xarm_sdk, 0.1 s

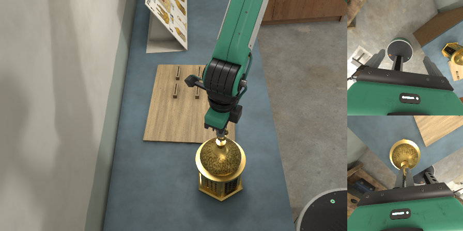R 434 -484 300, 0 -1 -100, -93 -36 1, 6. L 500 -27 400, 0 0 -100, 0 -100 0, 110. Base. Camera 788 -156 1026, -33 -50 -80, -75 65 -10
right.set_servo_cartesian([433.5, -484.3, 300.2, 179.7, -0.3, -68.8])
right.set_gripper_position(44)
left.set_servo_cartesian([500.2, -27.1, 400.3, -179.9, 0.0, 0.0])
left.set_gripper_position(850)
base.move(0.0, 0.0, 0.0)

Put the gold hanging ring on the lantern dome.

right.set_servo_cartesian([434.0, -483.5, 295.9, 180.2, -0.7, -68.8])
right.set_gripper_position(2)
left.set_servo_cartesian([500.2, -26.9, 400.3, -180.0, 0.0, 0.0])
base.move(0.1, 0.0, 0.0)
